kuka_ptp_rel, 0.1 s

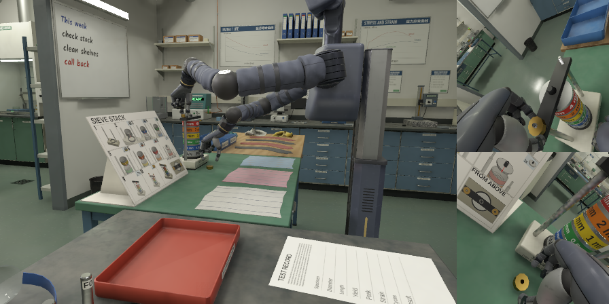R joints 63 20 -87 97 -153 79 -98, 542 -4 873, 0 0 -100, 100 0 0, 31, tips 15 15 124, 15 78 125, 6 44 75, -10 40 66, -21 39 59. L joints 78 20 -66 76 66 -70 11, 652 20 1069, 0 1 -100, -76 65 1, 16, tips 15 -26 125, 15 -69 126, 6 -44 74, -10 -40 66, -22 -39 59. Torso joints 742. Base. Camera 117 1311 1150, 25 -95 -18, -97 -25 1

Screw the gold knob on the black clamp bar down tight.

L: GRIP(0.0)
L: SET_thumb({thumb_x 1.1, thumb_y -7.6, thumb_z -4.2})
L: SET_index({index_x 2.2, index_y 7.7, index_z -5.1})
L: SET_little({little_x 0.2, little_y -0.2, little_z -1.2})
